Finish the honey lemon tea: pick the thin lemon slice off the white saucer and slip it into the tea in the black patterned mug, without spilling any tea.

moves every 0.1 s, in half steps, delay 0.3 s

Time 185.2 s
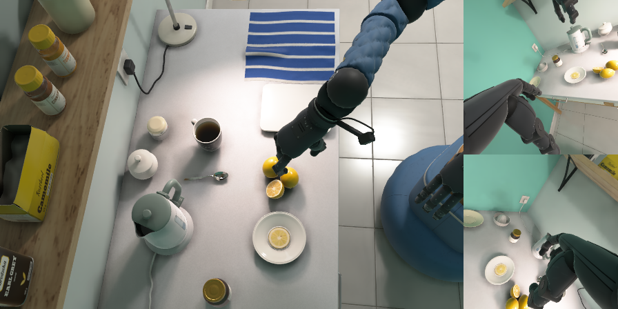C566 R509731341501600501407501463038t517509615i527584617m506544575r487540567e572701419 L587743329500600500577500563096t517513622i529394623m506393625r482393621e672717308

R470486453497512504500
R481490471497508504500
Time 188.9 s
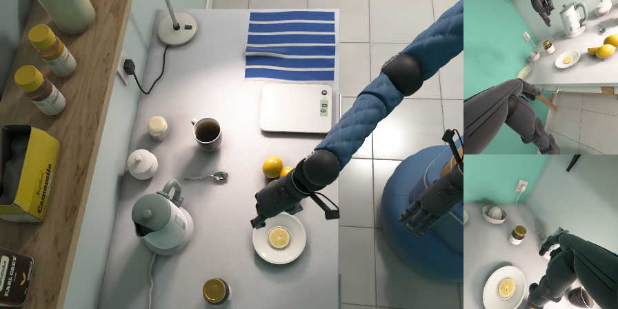C566 R498766322500600500403500476038t517509615i527584617m506544575r487540567e572727389 L587783329500600500577500563096t517513622i529394623m506393625r482393621e672757307

R503536501e496544496 L503538501e496542496
R503536501e496544496 L502538499e496542496
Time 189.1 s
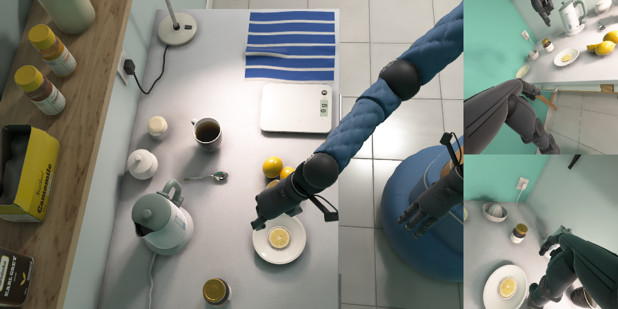C566 R497771322500600500403500476038t517509615i527584617m506544575r487540567e571732389 L587787329500600500577500563096t517513622i529394623m506393625r482393621e672762307

R503534501e496544496 L502536499e496542496
R504536500e497546495 L502536499e496542497
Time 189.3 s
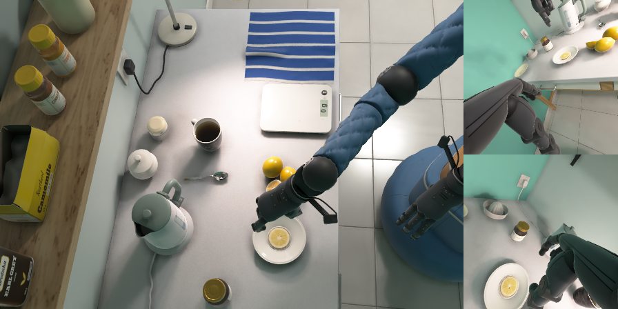C566 R497774323500600500403500476038t517509615i527584617m506544575r487540567e571738389 L587790329500600500577500563096t517513622i529394623m506393625r482393621e671767307

R503536501e497546495 L503536501e496542497
R503536501e496546496 L503536501e496542497
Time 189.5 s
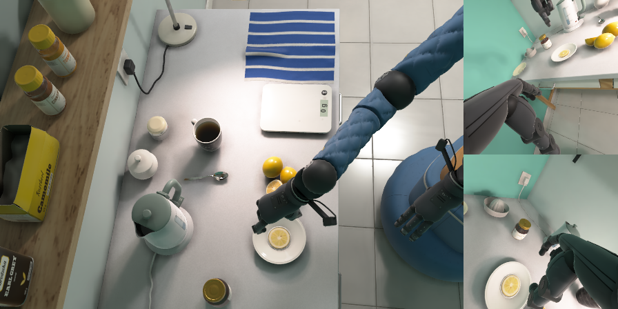C566 R497779322500600500403500476038t517509615i527584617m506544575r487540567e571743389 L587795329500600500577500563096t517513622i529394623m506393625r482393621e671771306

R504536500e496546496 L502534499e494542496
R505536502e496546496 L502536499e494542496
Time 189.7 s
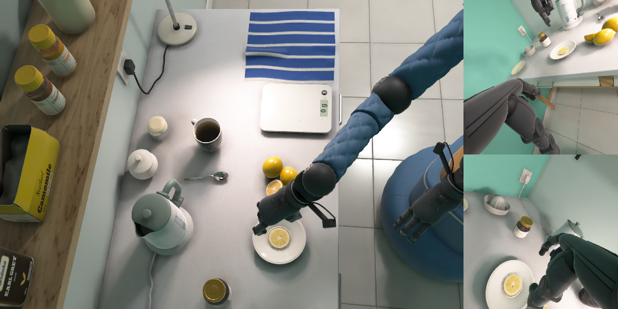C566 R497784323500600500403500476038t517509615i527584617m506544575r487540567e570748389 L587800329500600500578500563096t517513622i529394623m506393625r482393621e671776306

R503534501e496546496 L503536501e496542496
R501534502e496546493 L503536501e496544496
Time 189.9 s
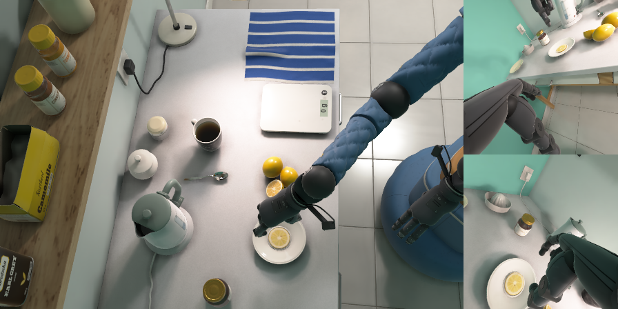C566 R497787322500600500403500476038t517509615i527584617m506544575r487540567e570754389 L587803329500600500577500563096t517513622i529394623m506393625r482393621e670781306

R503534501e496548493 L503536501e494544496
R504532500e496548493 L503534501e494544496
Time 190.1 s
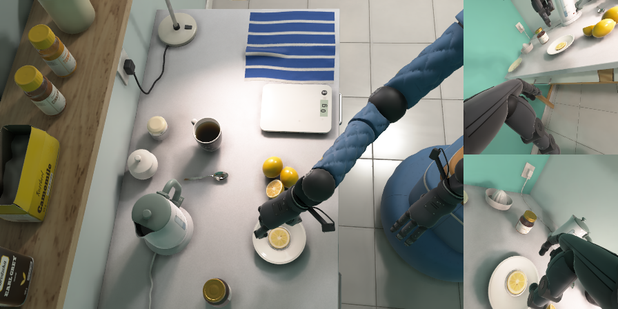C566 R498793322500600500403500476038t517509615i527584617m506544575r487540567e570760389 L587808329500600500577500563096t517513622i529394623m506393625r482393621e670785305

R503526501e495546494 L503528501e491542496
R503520501e494540492 L503520501e491536496
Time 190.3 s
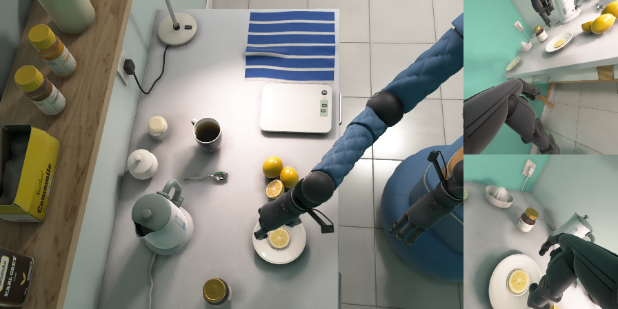C566 R497797323500600500403500476038t517509615i527584617m506544575r487540567e570765389 L587813329500600500577500563096t517513622i529394623m506393625r482393621e670790305

R503510501e498526492 L502512499e494524496
R504500500 L502504499
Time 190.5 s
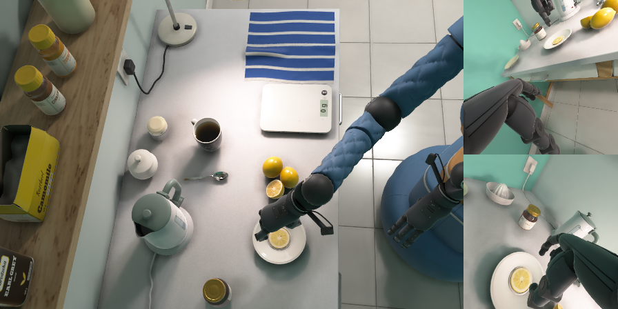C566 R498800323500600500403500476038t517509615i527584617m506544575r487540567e569771389 L587816329500600500577500563096t517513622i529394623m506393625r482393621e669795305

hold
hold
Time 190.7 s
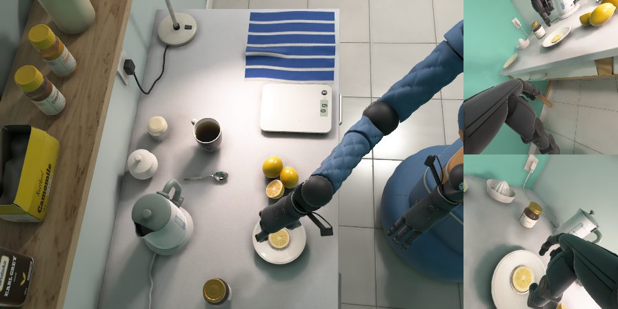C566 R498803323500600500403500476038t517509615i527584617m506544575r487540567e569776388 L587819329500600500577500563096t517513622i529394623m506393625r482393621e668799304

hold
hold
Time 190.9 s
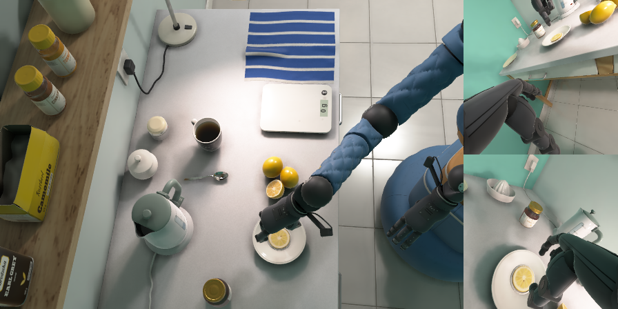C566 R498804323500600500403500476038t517509615i527584617m506544575r487540567e569778388 L587820329500600500577500563096t517513622i529394623m506393625r482393621e668800304

R503520501e498502505
R504544503e497506513
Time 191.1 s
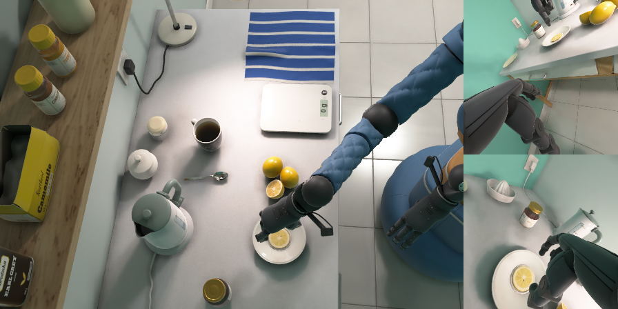C566 R498803323500600500403500476038t517509615i527584617m506544575r487540567e569777388 L587820329500600500577500563096t517513622i529394623m506393625r482393621e668800304

R502560504e502512513
R501558502
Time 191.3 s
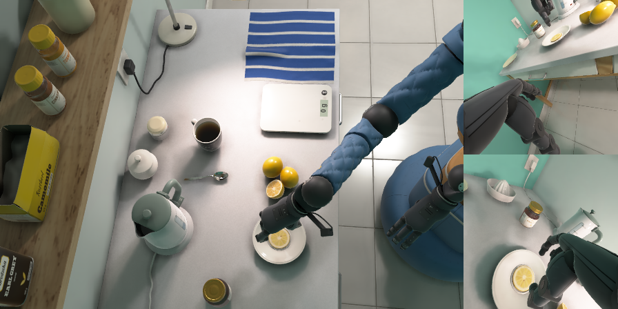C566 R498804323500600500403500476038t517509615i527584617m506544575r487540567e569777388 L587820329500600500577500563096t517513622i529394623m506393625r482393621e668800304

R503548501
R504534500
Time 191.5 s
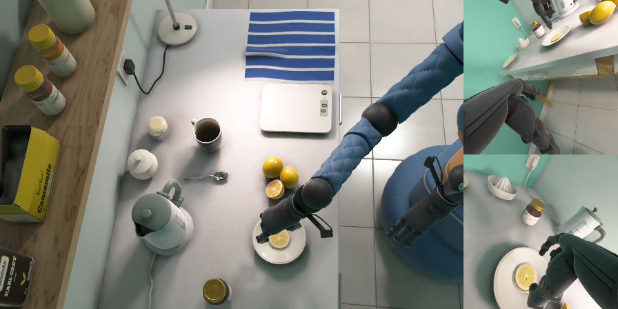C566 R498809323500600500403500476038t517509615i527584617m506544575r487540567e569778390 L587820329500600500577500563096t517513622i529394623m506393625r482393621e668800304

R504524500
R503514501
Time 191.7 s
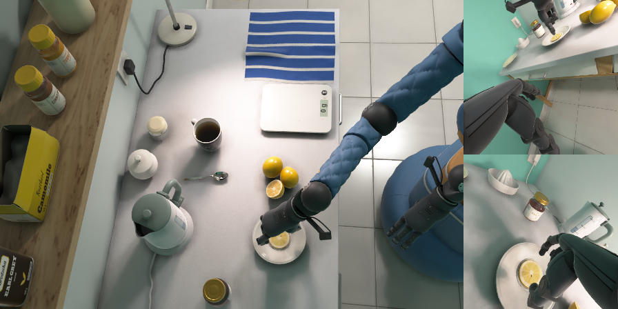C566 R498816323500600500403500476038t517509615i527584617m506544575r487540567e569780390 L587820329500600500577500563096t517513622i529394623m506393625r482393621e668800304

R503506501
hold
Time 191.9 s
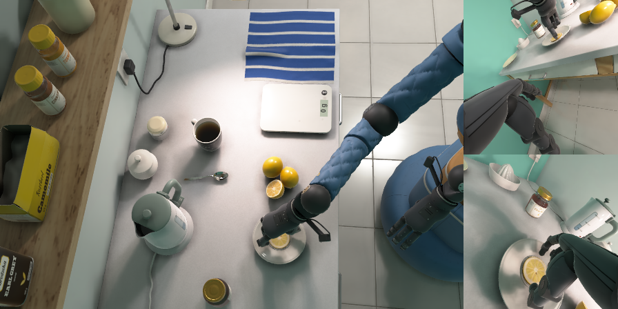C566 R498819323500600500403500476038t517509615i527584617m506544575r487540567e570781391 L587820329500600500577500563096t517513622i529394623m506393625r482393621e668800304

hold
Rt501505493i500495493
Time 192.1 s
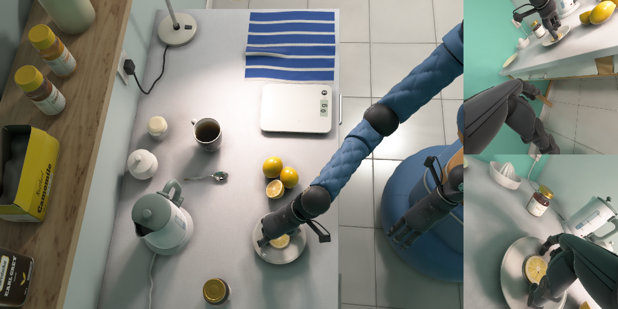C566 R498821323500600500403500476038t517509615i527583616m506544575r487540567e570781391 L587820329500600500577500563096t517513622i529394623m506393625r482393621e668800304

hold
Rt500505494i500496494
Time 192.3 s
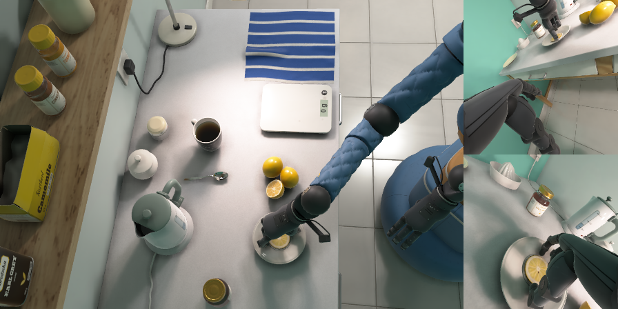C566 R498821323500600500403500476038t517509615i527583616m506544575r487540567e570781390 L587820329500600500577500563096t517513622i529394623m506393625r482393621e668800304

Rt500500502i500499502m500500499r500500499
Rt500502503i500497502m500500497r500500497
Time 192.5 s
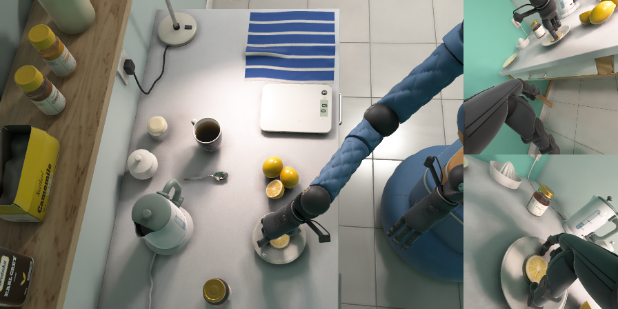C566 R498822323501600500403500476034t518512612i527580613m506544575r487540567e570781390 L587820329500600500577500563096t517513622i529394623m506393625r482393621e668800304

hold
Rt500504499i500496499m500500497r500500497
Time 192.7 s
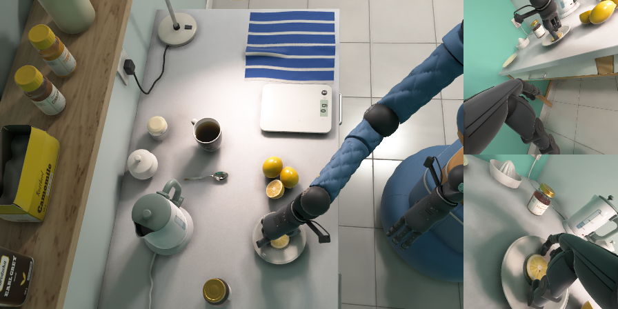C566 R498822323500600500403500476032t518513609i527580610m506544575r487540567e571782390 L587820329500600500577500563096t517513622i529394623m506393625r482393621e668800304

Rm500500497r500500497
Rm500500497r500500497
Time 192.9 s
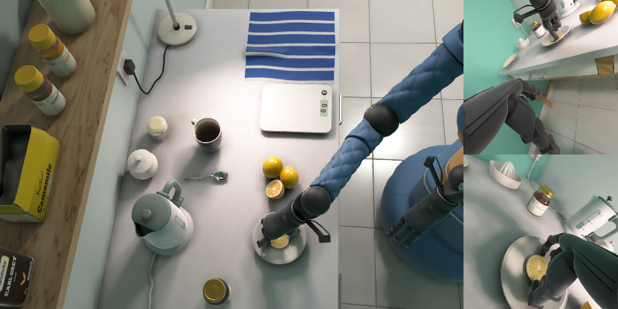C566 R498822323500600500403500476031t517513611i527579612m506544574r487540565e571782391 L587820329500600500577500563096t517513622i529394623m506393625r482393621e668800304

Rm500500497r500500497
Rm500500497r500500497
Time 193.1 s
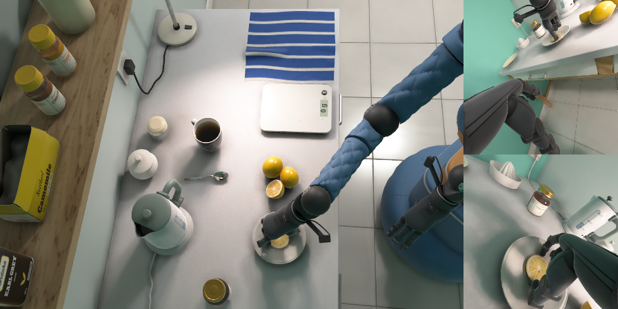C566 R498822323500600500403500476031t517514611i527579612m506544572r487540564e571782391 L587820329500600500577500563096t517513622i529394623m506393625r482393621e668800304

Rm500500497r500501498
hold
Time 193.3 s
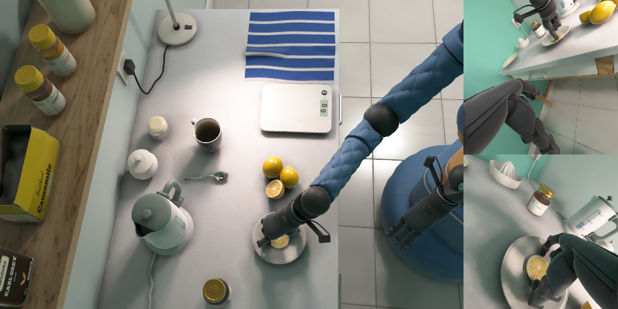C566 R498822323500600500403500476031t517514610i527579612m506544570r487540562e571782391 L587820329500600500577500563096t517513622i529394623m506393625r482393621e668800304

Rm500500497r500501499
hold
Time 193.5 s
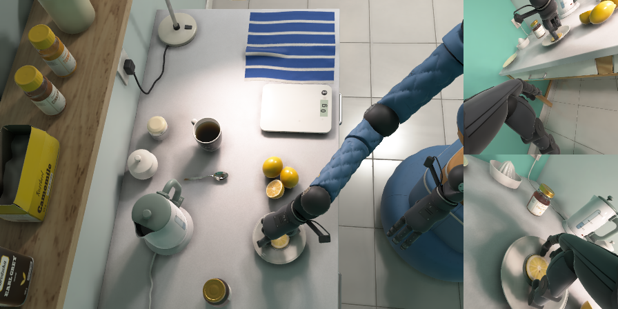C566 R498822323500600500403500476031t517514610i527578611m506544569r487540560e571782391 L587820329500600500577500563096t517513622i529394623m506393625r482393621e668800304

R503496501
R503488501
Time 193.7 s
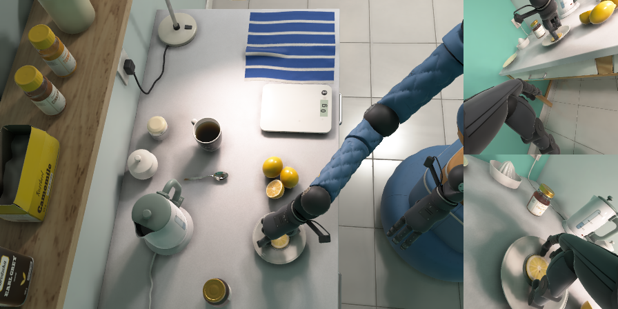C566 R498822323500600500403500476031t517514610i527578611m506544567r487541559e571782391 L587820329500600500577500563096t517513622i529394623m506393625r482393621e668800304

R503476501
R501464502
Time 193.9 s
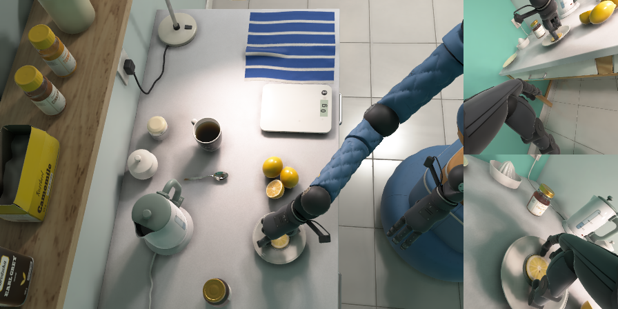C566 R498822323500600500403500476030t517514610i527578611m506544565r487541559e571782391 L587820329500600500577500563096t517513622i529394623m506393625r482393621e668800304

R500452504498502501500
R499440507492508502500
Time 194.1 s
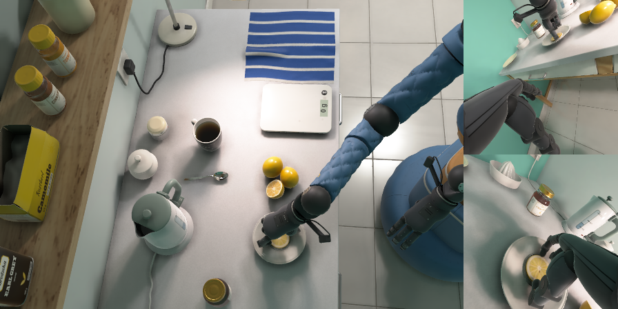C566 R498821323500600500403500476030t517514610i527578611m506544565r487541559e571782391 L587820329500600500577500563096t517513622i529394623m506393625r482393621e668800304

R494432514485516501500e484488512
R488426526482522500500
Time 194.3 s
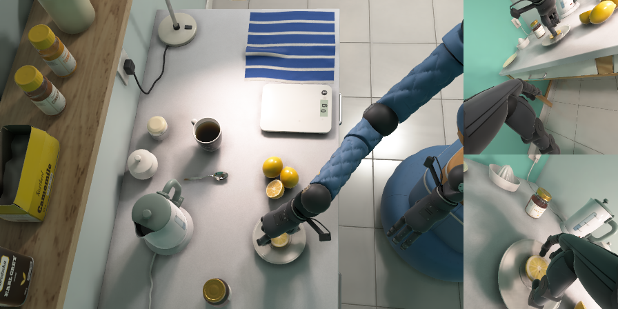C566 R498817323500600500403500476030t517514610i527578611m506544565r487541559e570781391 L587820329500600500577500563096t517513622i529394623m506393625r482393621e668800304

R479424539479526502500
R473430554476528501500
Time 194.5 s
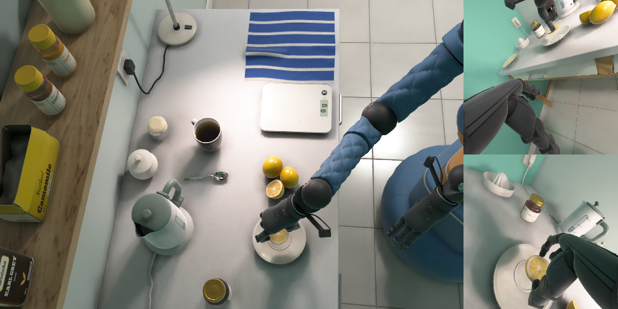C566 R497810324499600495402498480030t517514610i527578611m506544565r487541559e569781391 L587820329500600500577500563096t517513622i529394623m506393625r482393621e668800304

R464442567476528501500
R457456575476528501500r500501499
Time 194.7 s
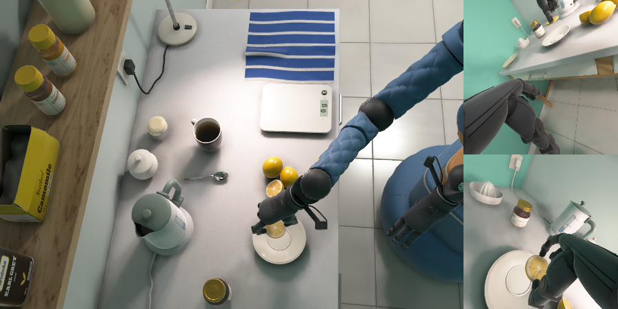C566 R496804326499600490401498487030t517514610i527578611m506544565r487541559e567780394 L587820329500600500577500563096t517513622i529394623m506393625r482393621e668800304

R455468580476528501500
R454476583476528501500
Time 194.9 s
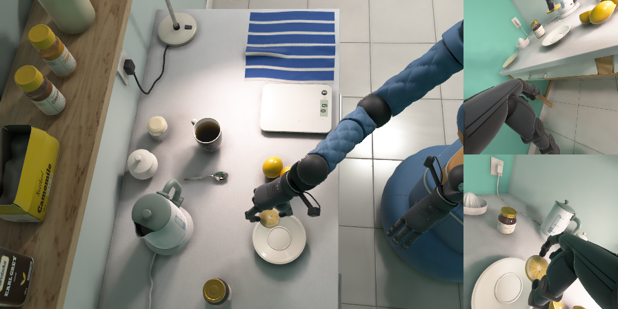C566 R491795333496598479400496500030t517514610i527578611m506544565r487541559e566780397 L587820329500600500577500563096t517513622i529394623m506393625r482393621e668800304

R454484583476528501500
R454490583476528501500
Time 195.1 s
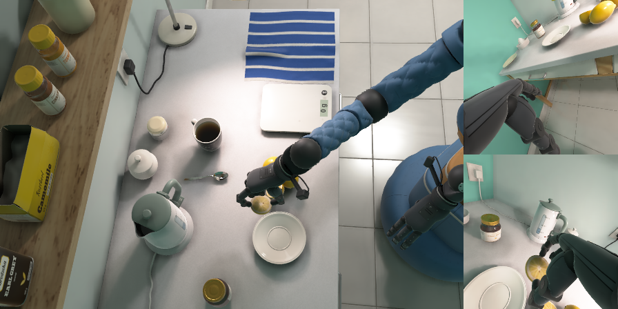C566 R487792339494596473400497508030t517514610i527578611m506544565r487542558e565781401 L587820329500600500577500563096t517513622i529394623m506393625r482393621e668800304

R454492583475528504500e496504538
R454498583475528504500
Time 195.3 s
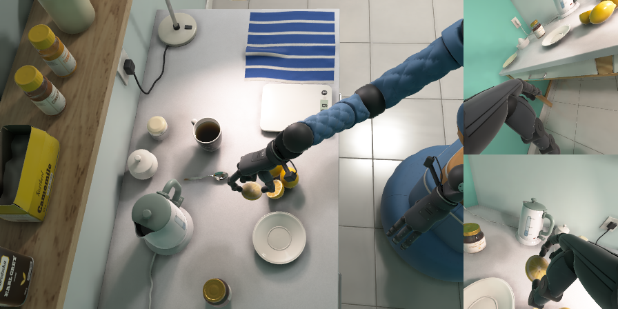C566 R481789350490592463402498522030t517514610i527578611m506544565r487542558e565781405 L587820329500600500577500563096t517513622i529394623m506393625r482393621e668800304

R455500580477528503500
R459502574478526500500
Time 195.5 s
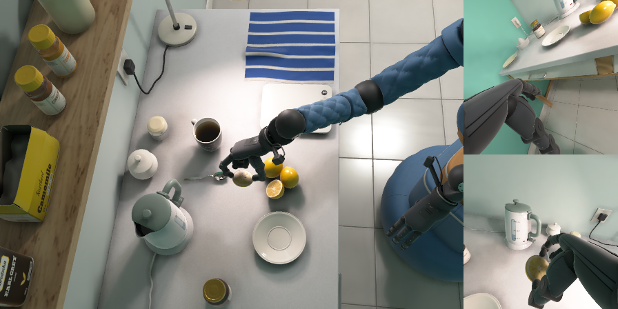C566 R475788359486588455405501532030t517514610i527578611m506544565r487542558e565782409 L587820329500600500577500563096t517513622i529394623m506393625r482393621e668800304

R465504564482522500500
R474504551485518501500
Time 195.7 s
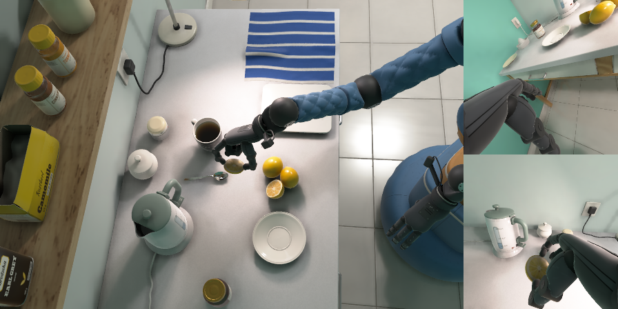C566 R469789368480583449409503542030t517514610i527578611m506544565r487542558e565783414 L587820329500600500577500563096t517513622i529394623m506393625r482393621e668800304

R483502533490512503500
R494498514496506502500
